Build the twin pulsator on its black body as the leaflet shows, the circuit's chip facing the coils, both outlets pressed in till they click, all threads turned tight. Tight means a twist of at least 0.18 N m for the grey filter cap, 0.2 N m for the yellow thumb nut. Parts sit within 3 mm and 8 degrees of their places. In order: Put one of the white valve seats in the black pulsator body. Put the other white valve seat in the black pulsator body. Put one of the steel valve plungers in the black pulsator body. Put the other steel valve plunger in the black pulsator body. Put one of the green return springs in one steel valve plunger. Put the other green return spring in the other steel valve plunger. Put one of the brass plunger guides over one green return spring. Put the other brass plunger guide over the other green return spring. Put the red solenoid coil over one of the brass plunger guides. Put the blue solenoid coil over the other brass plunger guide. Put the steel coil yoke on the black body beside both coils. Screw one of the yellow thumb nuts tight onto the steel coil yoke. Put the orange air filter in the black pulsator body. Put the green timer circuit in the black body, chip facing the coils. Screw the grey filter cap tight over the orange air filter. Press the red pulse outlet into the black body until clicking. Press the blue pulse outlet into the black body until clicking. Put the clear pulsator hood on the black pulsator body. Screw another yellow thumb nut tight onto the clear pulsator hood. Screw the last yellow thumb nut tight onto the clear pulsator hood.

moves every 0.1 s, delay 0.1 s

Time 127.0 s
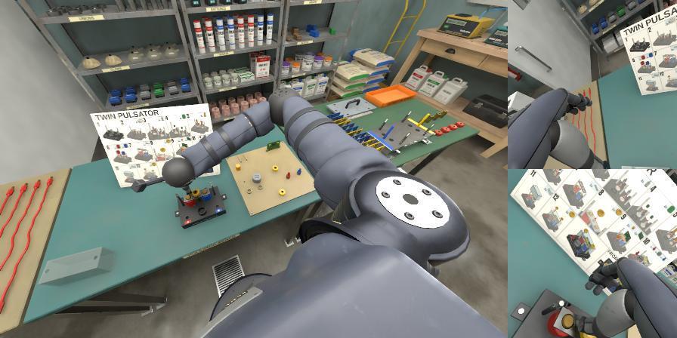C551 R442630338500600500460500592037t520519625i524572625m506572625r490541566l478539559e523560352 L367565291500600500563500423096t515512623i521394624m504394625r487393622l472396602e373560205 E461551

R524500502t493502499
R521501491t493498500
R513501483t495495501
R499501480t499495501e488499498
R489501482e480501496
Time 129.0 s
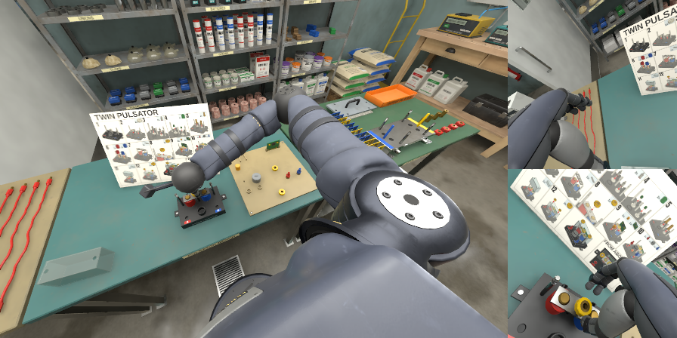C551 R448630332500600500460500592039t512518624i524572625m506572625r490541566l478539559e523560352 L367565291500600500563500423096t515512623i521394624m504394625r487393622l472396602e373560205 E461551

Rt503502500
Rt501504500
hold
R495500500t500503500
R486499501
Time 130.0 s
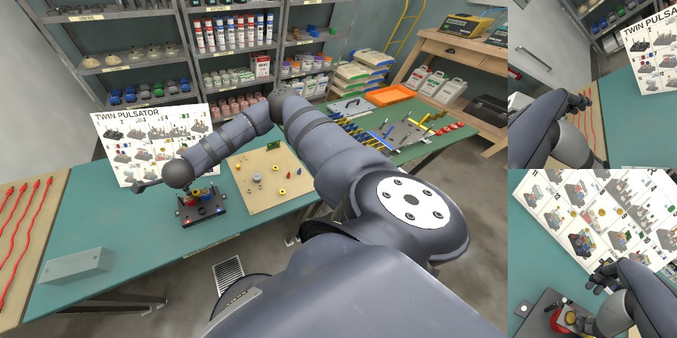C551 R442630337500600500460500592037t518519624i524572625m506572625r490541566l478539559e522559352 L367565291500600500563500423096t515512623i521394624m504394625r487393622l472396602e373560205 E461551

R522499508
R521499497t494500500
R515500487t496497501
R505500481t497496501
R494501481t499496501
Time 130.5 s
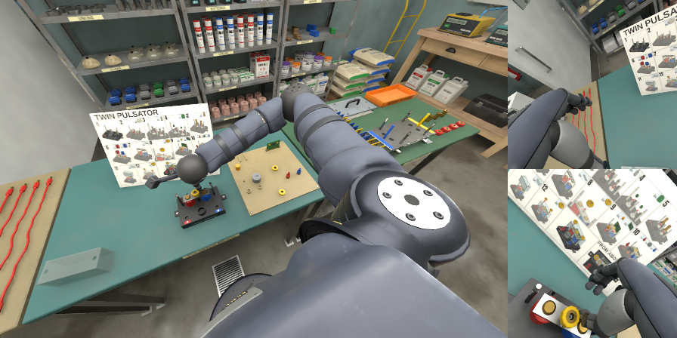C551 R450629336500600500460500592030t513526624i524572625m506572625r490541566l478539559e527559353 L367565291500600500563500423096t515512623i521394624m504394625r487393622l472396602e372560205 E461551

R484501485t502494501
R478499493t505496501
R479499503t508499501
R484499513t508504500
R494500520
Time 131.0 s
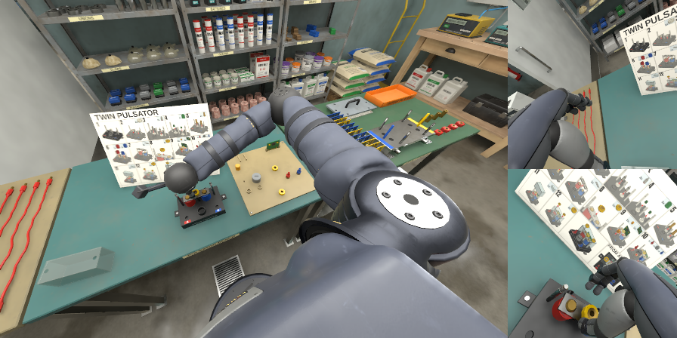C551 R443630333500600500460500592041t514515625i524572625m506572625r490541566l478539559e519560351 L367565291500600500563500423096t515512623i521394624m504394625r487393622l472396602e373560205 E461551

R505501521t502507499
R515501515t500505499
R522499507t495505499
R522499497t492501500
R516500487t492496501
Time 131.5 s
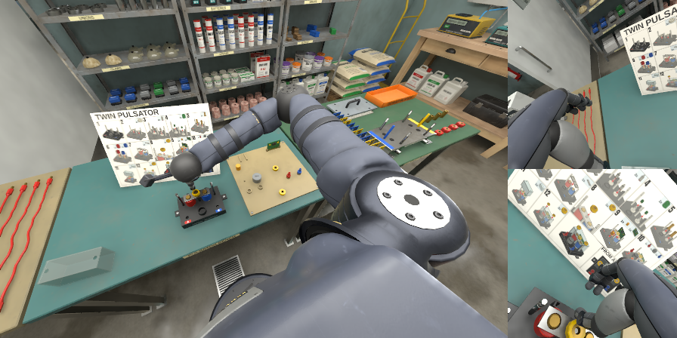C551 R448629340499600500460500592029t520528623i524572625m506572625r490541566l478539559e528559353 L367565291500600500563500423096t515512623i521394624m504394625r487393622l472396602e373560205 E461551

R506501480t493492501
R494502479t497491501
R485501484t500493501
R479500492t504494501
R479499503t507498501
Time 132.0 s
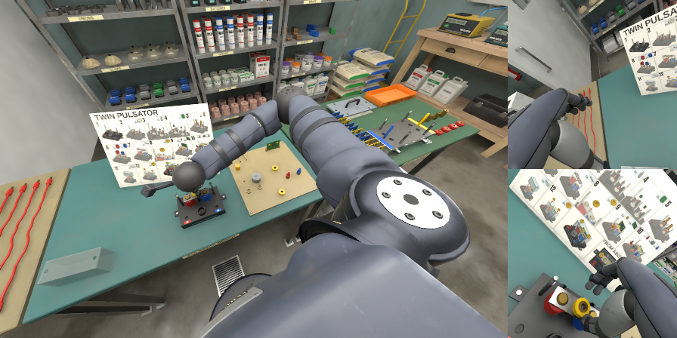C551 R447630332500600500460500592038t508518624i524572625m506572625r490541566l478539559e521560351 L367565291500600500563500423096t515512623i521394624m504394625r487393622l472396602e372560205 E461551

R484499513t507502500
R494499519t506506500
R505501521t503508500
R515501517t500509499
R522500509t494509499
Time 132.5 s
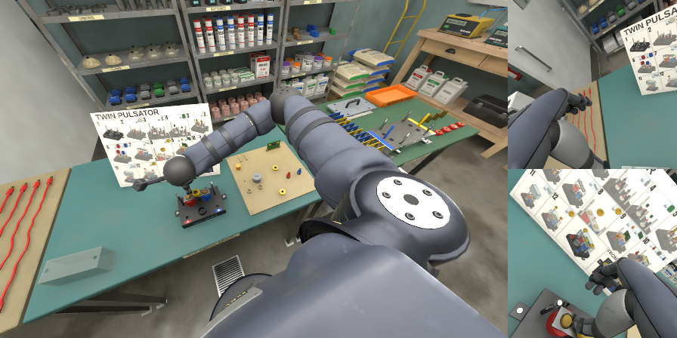C551 R442630338500600500460500592041t522516625i524572625m506572625r490541566l478539559e522559352 L367565291500600500563500423096t515512623i521394624m504394625r487393622l472396602e373560205 E461551

R523499498
R517499487t491498500
R506501480t493493501
R494502479t496492501
R490502484t499493501
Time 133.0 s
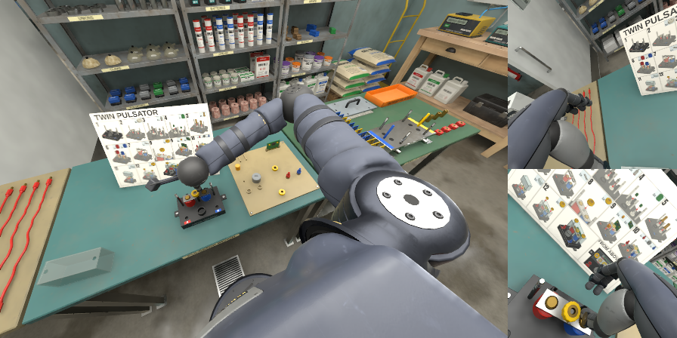C551 R450629335500600500460500592030t511527623i524572625m506572625r490541566l478539559e525560352 L367564291500600500563500423096t515512623i521394624m504394625r487393622l472396602e372560205 E461551

R493502492t504493502
Rt506496501
Rt505498501
Rt503501500
R495499500t501502500
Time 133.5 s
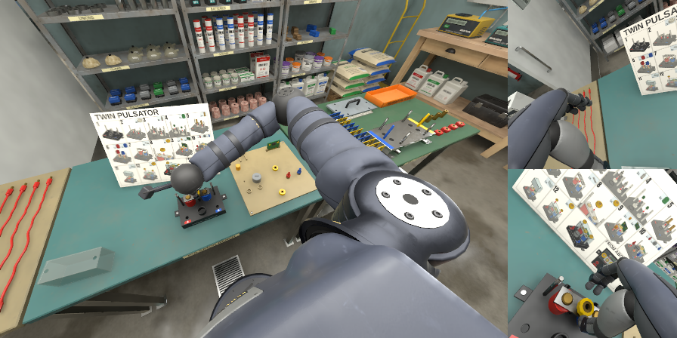C551 R448630332500600500460500592039t514518625i524572625m506572625r490541566l478539559e523560352 L367565291500600500563500423096t515512623i521394624m504394625r487393622l472396602e373560205 E461551

R486498501t500503500
R482498505
R484498513t502505499
R490498510500496500500t502507499
R495499496500488500500t500507499
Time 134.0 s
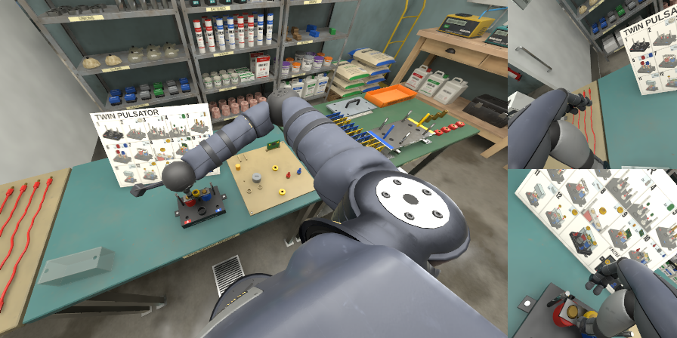C551 R441629335500600500460500591038t516519625i524572625m506572625r490541566l478539559e520560351 L367565291500600500563500423096t515512623i521394624m504394625r487393622l472396602e373560205 E461551

R501501485500481500500t500502500
R506501483501479500500t500499500
R511501488500480500500
R514502493500480500500
R515501499500479500500
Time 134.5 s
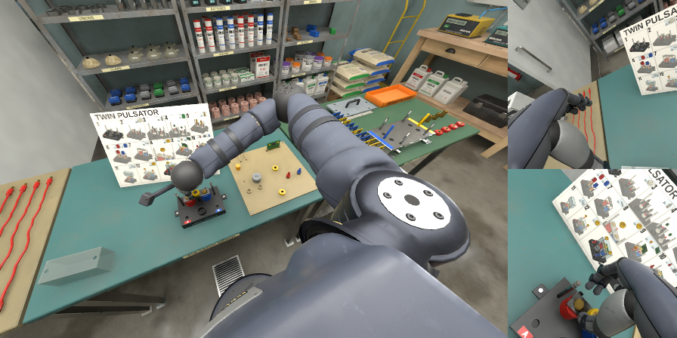C551 R444630329500600500431500573035t515522624i524572625m506572625r490541566l478539559e528558353 L367565291500600500563500423096t515512623i521394624m504394625r487393622l472396602e373560205 E461551

R515500503500479500500
R511499504500484501500
R506499502
R501499500499498500500
hold
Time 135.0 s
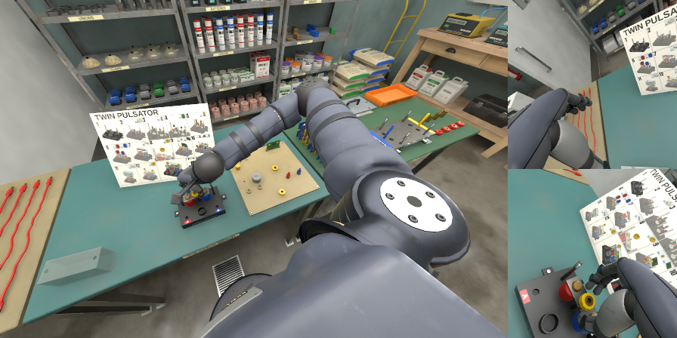C551 R449630329499600501415499552035t515522624i524572625m506572625r490541566l478539559e537556354 L367565291500600500563500423096t515512623i521394624m504394625r487393622l472396602e372560205 E461551

hold
hold
Rt500505500i500495500m500495500
hold
Ri500495500m500495500
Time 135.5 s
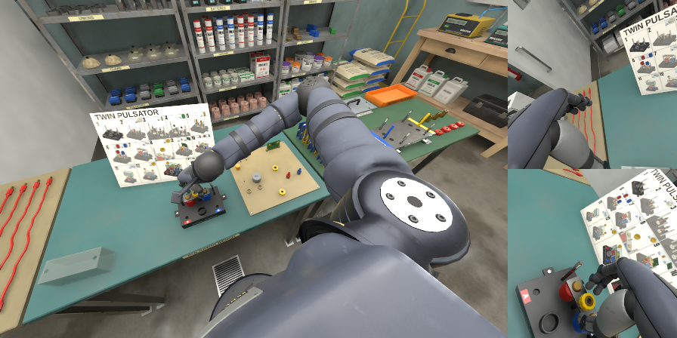C551 R449630329500600500415500552031t515524624i524570625m506569625r490541566l478539559e537555354 L367565291500600500563500423096t515512623i521394624m504394625r487393622l472396602e372560205 E461551

Rt500504500i500495500m500495500
Ri500495500m500495500
Rt499504500i500495500m501495500
Rt499504500i500500499m501500500
Rt500502499i499497499m500498499
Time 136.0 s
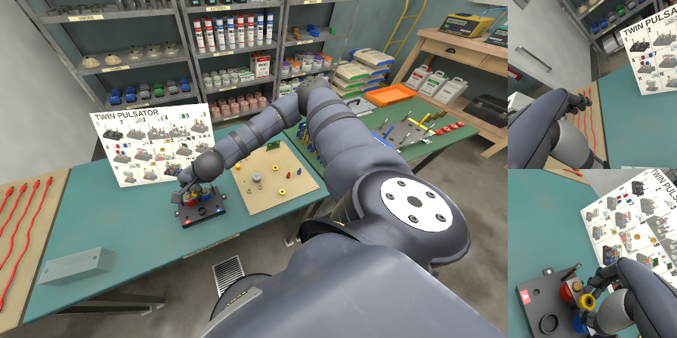C551 R449630329500600500415500552021t515529625i524565625m507565626r490541566l478539559e537555354 L367565291500600500563500423096t515512623i521394624m504394625r487393622l472396602e373560205 E461551

Rt501507498i499495499m499495498r500500498l501500499
Rt501512497i499491498m499492497r500500497l501500497
R500501499500512500500t501513497m500492497
R500501499500533500500i499491498m500492497r500500497e472509497
R500500500500549500500t502513496m500492497r500500497l500500498
R500500500500554500500l500500498
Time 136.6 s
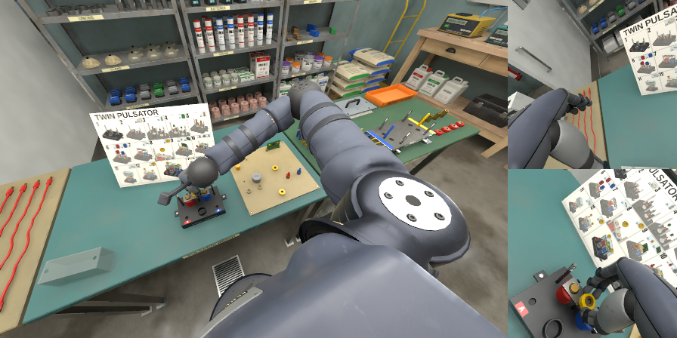C551 R448630329499600500442500582018t515530624i525563626m506564625r490540562l479540556e527559353 L367565291500600500563500423096t515512623i521394624m504394625r487393622l472396602e372560205 E461551

R500501500500555500500i498492497r500500497l500501498
R500501500500555499500e452504485
R500501500500555499500t504513496r500501497l500501498e449482483
R500501500500555499500e453472482
R500500500500555499500e462478482
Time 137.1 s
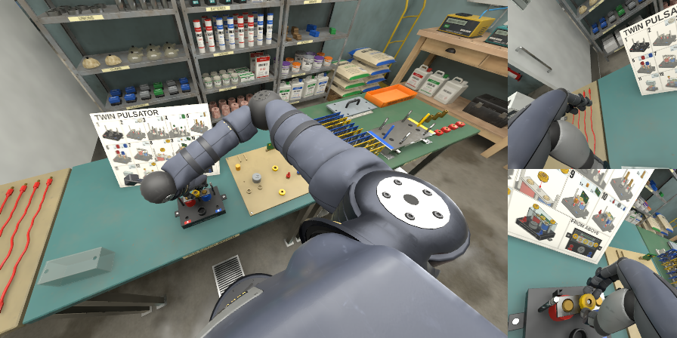C551 R448630330500600500538500592018t514530624i525563625m506563625r490541558l478541553e503557345 L367565291500600500563500423096t515512623i521394624m504394625r487393622l472396602e373560205 E461551

R501500500500555500500r500501498l500501498e471485484
R501500500500555500500e480492488
R501500501500554500500t507514496i498493498
R501500501499554500500t509514496r499501499e496506497
R501500501499554501500e499504500
